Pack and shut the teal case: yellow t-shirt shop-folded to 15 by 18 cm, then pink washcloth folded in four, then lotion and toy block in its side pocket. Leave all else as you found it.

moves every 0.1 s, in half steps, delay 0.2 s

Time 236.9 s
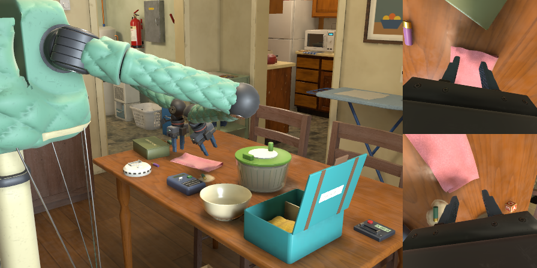C516 R510655709537588529569453555050e528567579 L470667748500600500566500575042e368553795

R505498506498514504497 L497492497500486497500
R509498511497522508500 L498490494500476497500
R510498515496528511500 L495488491500470497500
R510498518496530511500 L497486487502466496500e503506497
R509500519496530511500 L499488487500464494500e503506497
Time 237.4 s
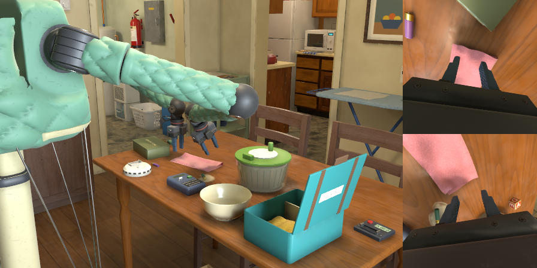C516 R512655711535591522579458545047e528569583 L469666747501600500554499584042e366553796

R509498519496530511500 L502488487500466494500
R504498520496530511500 L501488486500466497500
R503498521496530511497 L501488483500466497500
R500498521496530511500 L503490482499466496500
R497498521496530511500 L505492482500466494500
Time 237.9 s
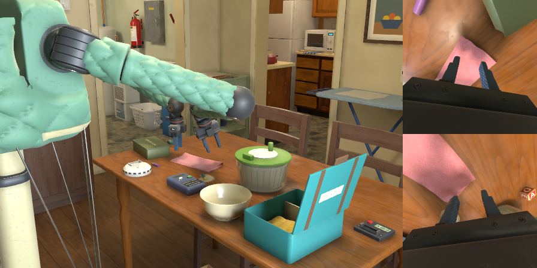C516 R514656717530595510592469522047e526572592 L470663744505600502524497597042e365554796

R497498521496532511500 L508490482502466496500
R496498522496532511500 L507492481502466496500e516514491
R496498522496530511500 L507492481500466494500e516512491
R491498524496530511500 L507494478499466496500
R491498524496530511497 L508494479500466497500
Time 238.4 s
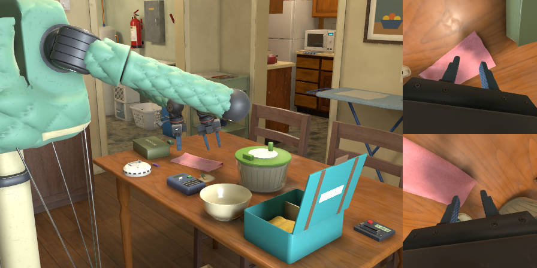C516 R513656723521598499598479496044e523576601 L472661739508600504493496600042e366557795

R490498522496530511500 L510496478502466496500
R489498523496530511500 L511496477500466494500
R482500529496530511500 L514496474500466494500
R476502534496530511500 L519498467500466497500e534522481
R473504539496530511500e475516559 L522498462500466497500e541522477
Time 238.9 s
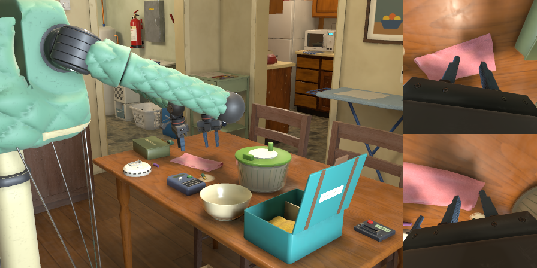C516 R511656730509599491595489470041e519580610 L475661734511599507463497593042e369562793

R473506539496530511500 L525496462502466496500e540524476
R470504539496530511500 L525496462500466494500e537524476
R471508536496530511500 L524496463500466494500
R477512525496530511500 L516498473502466496500
R482518516498528510500 L511502482502468496500
